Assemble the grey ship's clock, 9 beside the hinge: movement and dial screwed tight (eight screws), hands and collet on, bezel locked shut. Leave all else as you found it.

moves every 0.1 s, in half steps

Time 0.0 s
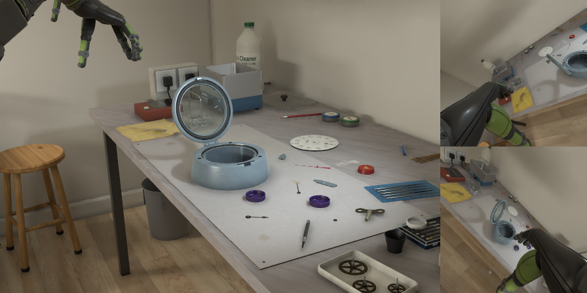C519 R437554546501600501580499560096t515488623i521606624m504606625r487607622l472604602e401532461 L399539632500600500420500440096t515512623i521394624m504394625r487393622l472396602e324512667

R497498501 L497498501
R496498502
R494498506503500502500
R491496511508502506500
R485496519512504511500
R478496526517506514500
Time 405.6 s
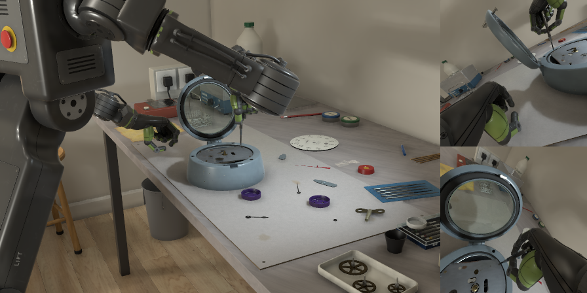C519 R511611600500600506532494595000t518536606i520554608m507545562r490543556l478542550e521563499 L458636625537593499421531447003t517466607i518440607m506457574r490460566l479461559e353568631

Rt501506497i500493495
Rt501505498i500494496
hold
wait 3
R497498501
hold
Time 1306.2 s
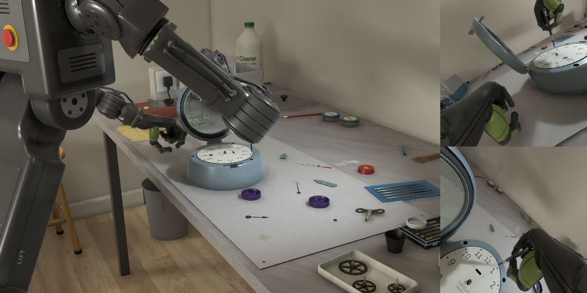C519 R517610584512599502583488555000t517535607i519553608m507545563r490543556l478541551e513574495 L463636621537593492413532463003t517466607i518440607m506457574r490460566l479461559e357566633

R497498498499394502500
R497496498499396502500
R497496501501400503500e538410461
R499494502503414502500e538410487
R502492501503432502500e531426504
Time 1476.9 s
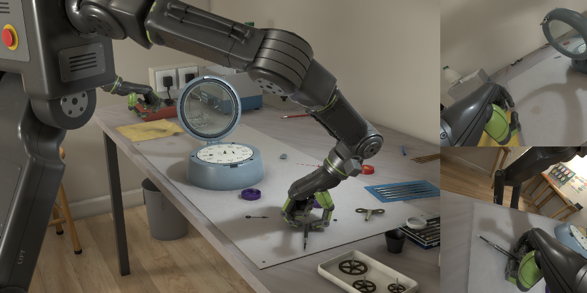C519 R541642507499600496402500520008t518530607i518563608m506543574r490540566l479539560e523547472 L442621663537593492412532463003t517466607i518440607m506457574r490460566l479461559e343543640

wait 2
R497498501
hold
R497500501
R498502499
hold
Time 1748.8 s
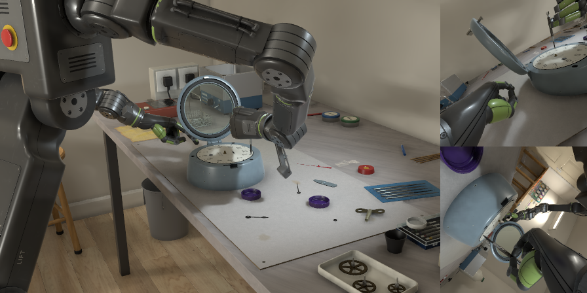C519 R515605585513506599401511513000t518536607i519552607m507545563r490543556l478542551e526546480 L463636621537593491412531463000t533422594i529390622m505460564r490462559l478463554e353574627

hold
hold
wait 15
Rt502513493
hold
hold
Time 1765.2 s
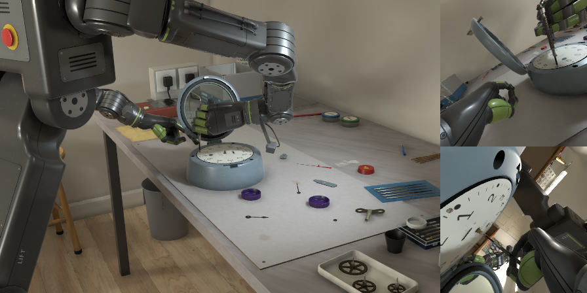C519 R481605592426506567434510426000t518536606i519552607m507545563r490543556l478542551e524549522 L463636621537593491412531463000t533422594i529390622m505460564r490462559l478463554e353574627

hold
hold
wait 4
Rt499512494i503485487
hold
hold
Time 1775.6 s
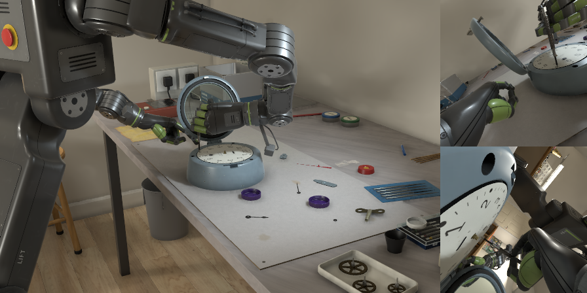C519 R480605591427508567433504426000t517536606i519552608m507545563r490543556l478542551e524550522 L463636621537593491412531463000t533422594i529390622m505460564r490462559l478463554e353574627

R499502497500496500500
R499502497500492500500
R498502499500490500500
R498502496500492500500
R498502496500500500500
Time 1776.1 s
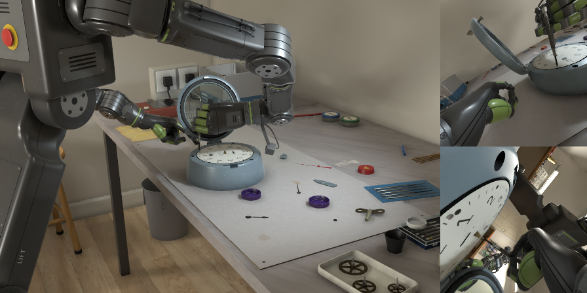C519 R480605591423507563437504422000t517536606i519552608m507545563r490543556l478542551e523551525 L463636621537593491412531463000t533422594i529390622m505460564r490462559l478463554e353574627

R498502496500508500500
R498502496500514500500
R498502496498516499500
R498502496498512499500
R498502496500508500500
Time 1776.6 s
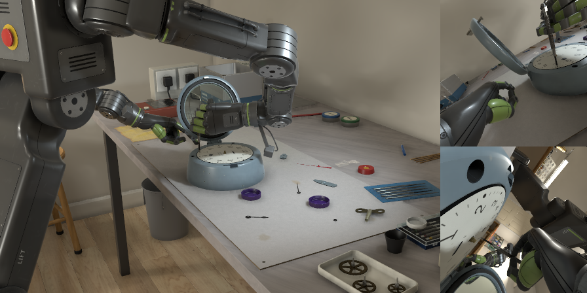C519 R480605591430508571429504430000t517536606i519552608m507545563r490543556l478542551e525550519 L463636621537593491412531463000t533422594i529390622m505460564r490462559l478463554e353574627

R498502499
hold
hold
hold
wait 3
R498502499500496500500
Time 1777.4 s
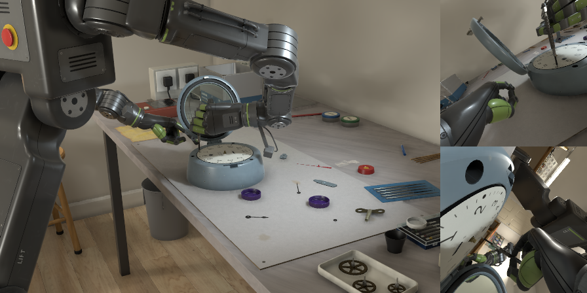C519 R481605591431507572429504430000t517536606i519552608m507545563r490543556l478542551e525550518 L463636621537593491412531463000t533422594i529390622m505460564r490462559l478463554e353574627

R498500499500494500500
R498500499498492499500
R498500499498492499500
hold
hold
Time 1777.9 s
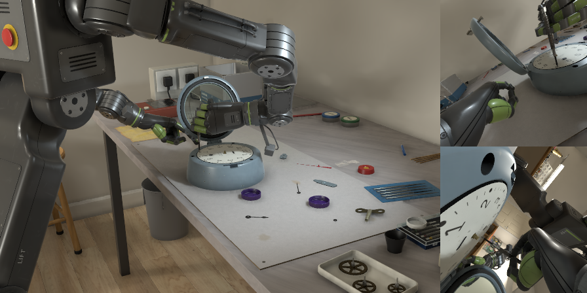C519 R480605591427508568432504426000t517536606i519552608m507545563r490543556l478542551e524550521 L463636621537593491412531463000t533422594i529390622m505460564r490462559l478463554e353574627

hold
Rt504512496
hold
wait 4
R499500497500498500500
hold
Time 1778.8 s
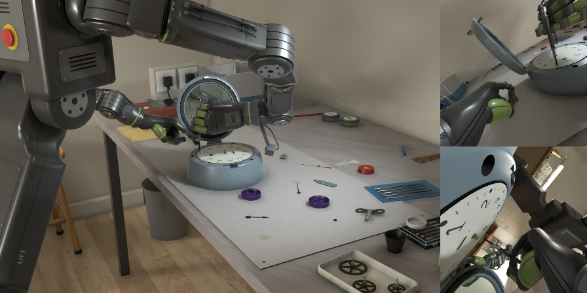C519 R481605591426508567433504426000t518536606i519552608m507545563r490543556l478542551e524550521 L463636621537593491412531463000t533422594i529390622m505460564r490462559l478463554e353574627

R497498498500496500500
hold
hold
hold
hold
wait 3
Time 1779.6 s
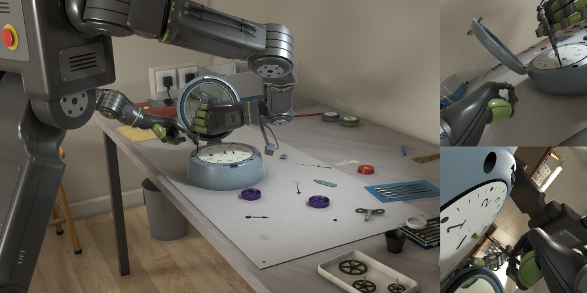C519 R480605591425508566434504425000t519536607i519552607m507545563r490543556l478542551e524550522 L463636621537593491412531463000t533422594i529390622m505460564r490462559l478463554e353574627

R499494497
R499492497
R500492500508500496500e503490502
R499496502516500491500t500512495
R500498500
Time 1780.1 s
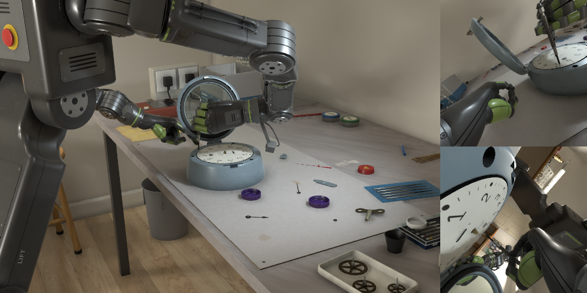C519 R481604591426507566434510425000t520536607i519552607m507545563r490543556l478542551e524548522 L463636621537593491412531463000t533422594i529390622m505460564r490462559l478463554e353574627

R500498500504500498500
R498498499501500498500
hold
hold
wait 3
R498496499500498500500
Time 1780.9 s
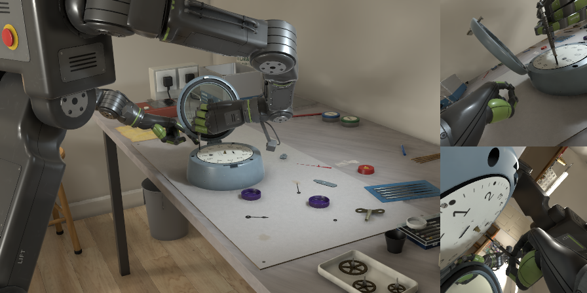C519 R481604591426507566434512425000t519536607i519552608m507545563r490543556l478542551e525548521 L463636621537593491412531463000t533422594i529390622m505460564r490462559l478463554e353574627

R497496501500496500500
R497498501500496500500
R498500499500496500500
hold
R498498499
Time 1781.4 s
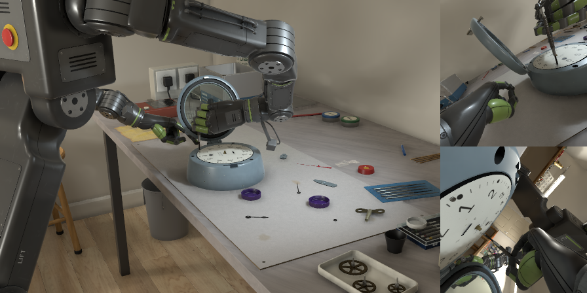C519 R481604592424507564437512423000t519536607i519552608m507545563r490543556l478542551e524549523 L463636621537593491412531463000t533422594i529390622m505460564r490462559l478463554e353574627

hold
hold
hold
hold
hold
Rt499512495
hold
R498500499
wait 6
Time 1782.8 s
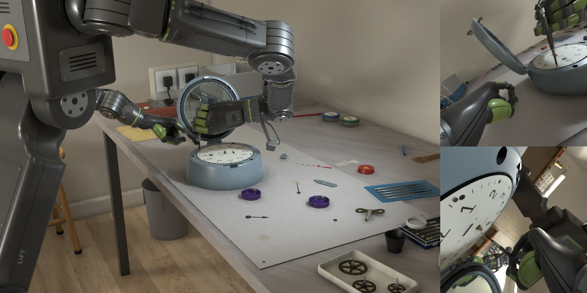C519 R481605592424507564437512423000t519536607i519552608m507545563r490543556l478542551e524549523 L463636621537593491412531463000t533422594i529390622m505460564r490462559l478463554e353574627

R498498499500502500500
R498498499500504500500
hold
R498498496500502500500
hold
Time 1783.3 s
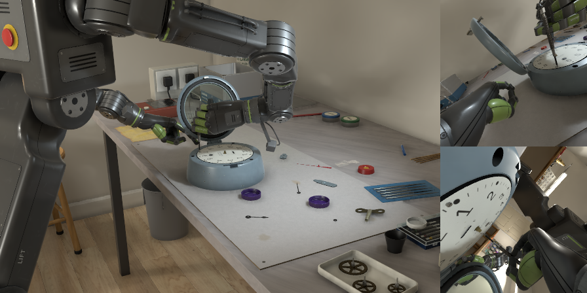C519 R481605591425507566435512425000t519536607i519552608m507545563r490543556l478542551e524549522 L463636621537593491412531463000t533422594i529390622m505460564r490462559l478463554e353574627

hold
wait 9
Rt498512494i504484485
hold
hold
hold
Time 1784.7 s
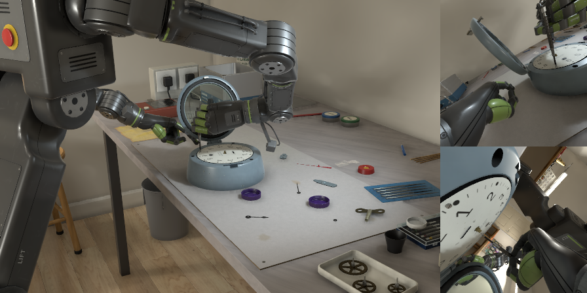C519 R481605591425507566435512425000t518536606i519552608m507545563r490543556l478542551e524549522 L463636621537593491412531463000t533422594i529390622m505460564r490462559l478463554e353574627

hold
hold
hold
hold
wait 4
R498496499
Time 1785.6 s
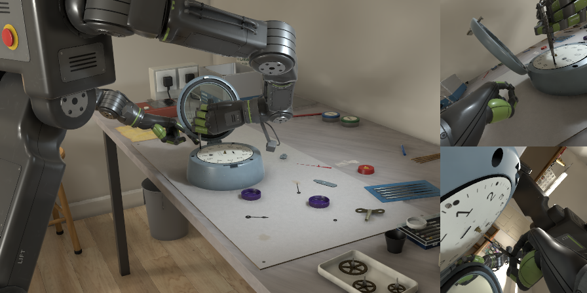C519 R481605591425507566435512425000t517536606i519552608m507545563r490543556l478542551e524549522 L463636621537593491412531463000t533422594i529390622m505460564r490462559l478463554e353574627

R498496499495498504500
R499498497493494507500
hold
R498498499499498502500
hold
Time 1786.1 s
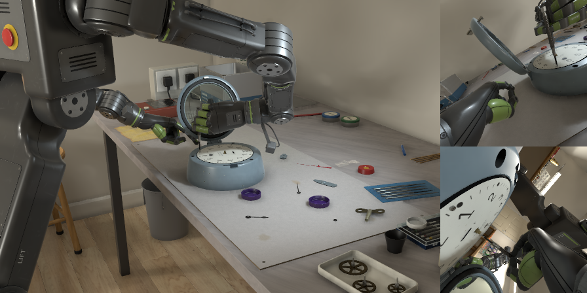C519 R481605591423506563437507423000t517536606i519552608m507545563r490543556l478542551e523550524 L463636621537593491412531463000t533422594i529390622m505460564r490462559l478463554e353574627

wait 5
R498498496
R498500496
hold
hold
hold
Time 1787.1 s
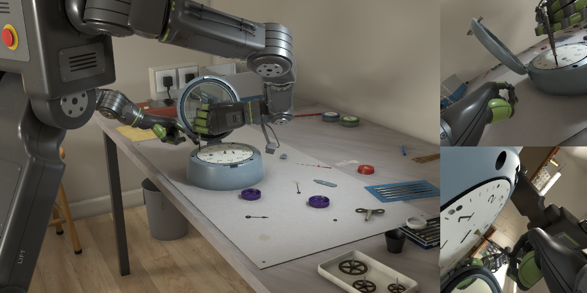C519 R481605591423506563437507423000t517536606i519552608m507545563r490543556l478542551e523550524 L463636621537593491412531463000t533422594i529390622m505460564r490462559l478463554e353574627

hold
R498498499
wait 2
R498500499
hold
R498502499498502499500
R498502499498504499500t501512495
R499502497500506500500
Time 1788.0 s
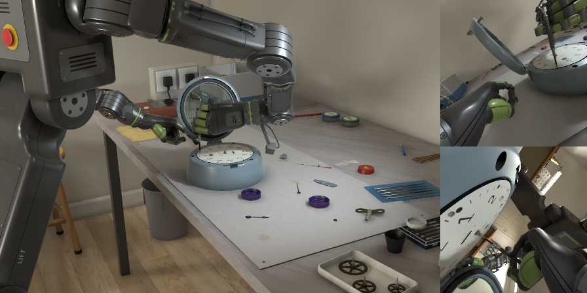C519 R480605591424507564436507424000t516536606i519552608m507545563r490543556l478542551e523550524 L463636621537593491412531463000t533422594i529390622m505460564r490462559l478463554e353574627

R498502496500506500500
R498500496500506500500
R498500499500506500500
hold
hold
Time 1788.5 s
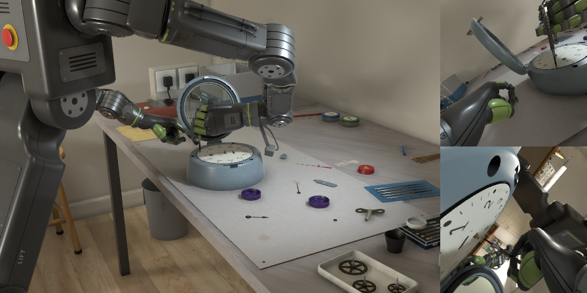C519 R480606591427506568432506427000t516536606i519552608m507545563r490543556l478542551e524550521 L463636621537593491412531463000t533422594i529390622m505460564r490462559l478463554e353574627

hold
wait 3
R499496497
R499494497
R498492499
R498492499500498500500
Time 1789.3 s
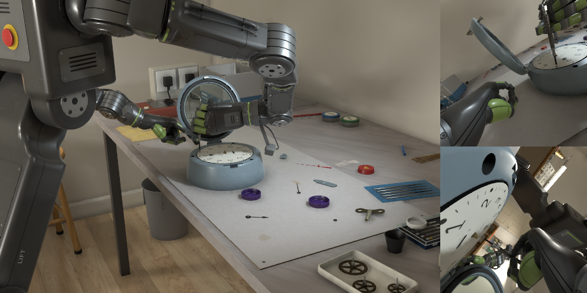C519 R481605591427507568432506427000t516536606i519552608m507545563r490543556l478542551e524550521 L463636621537593491412531463000t533422594i529390622m505460564r490462559l478463554e353574627

R496494499501492496500
R494496498501486491500
R494498498500490493500
R496500499
hold
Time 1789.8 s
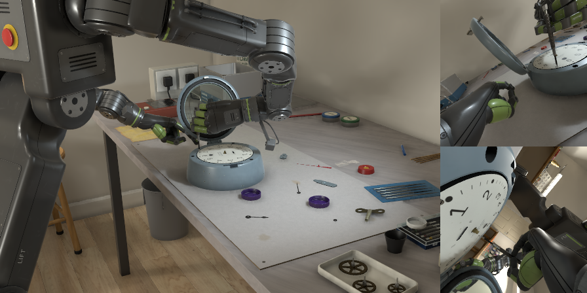C519 R480605591423510563438509422000t516536606i519552608m507545563r490543556l478542551e524548523 L463636621537593491412531463000t533422594i529390622m505460564r490462559l478463554e353574627

hold
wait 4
R499500497t503512495
hold
hold
R497498498
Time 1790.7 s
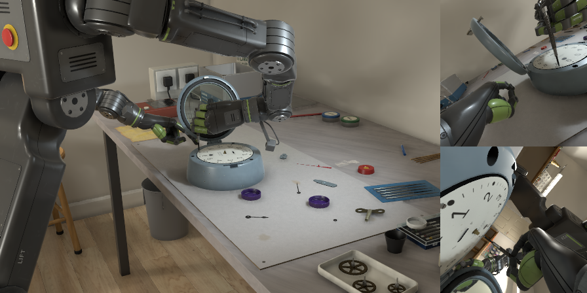C519 R480605591423510563438509422000t518536606i519552607m507545563r490543556l478542551e524549523 L463636621537593491412531463000t533422594i529390622m505460564r490462559l478463554e353574627

R497500498
hold
hold
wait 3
R498494499
R500492500
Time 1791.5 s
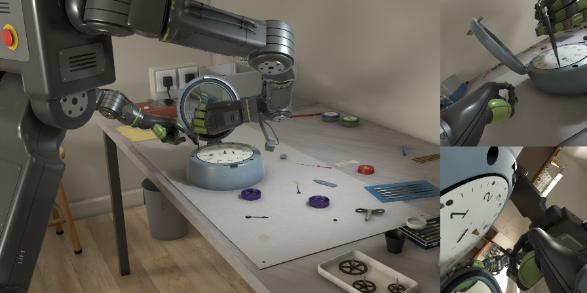C519 R479605591423510563438509422000t518536606i519552607m507545563r490543556l478542551e524549523 L463636621537593491412531463000t533422594i529390622m505460564r490462559l478463554e353574627

R504494501502500504500
R506498502503502507500
hold
R501498498
hold
hold
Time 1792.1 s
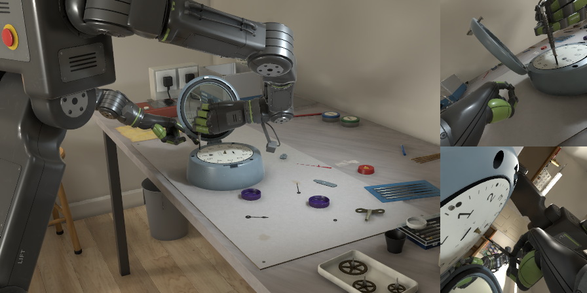C519 R481605591423507564437508423000t518536606i519552607m507545563r490543556l478542551e523550523 L463636621537593491412531463000t533422594i529390622m505460564r490462559l478463554e353574627

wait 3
R497498501
hold
hold
R497500498
hold
R498500499
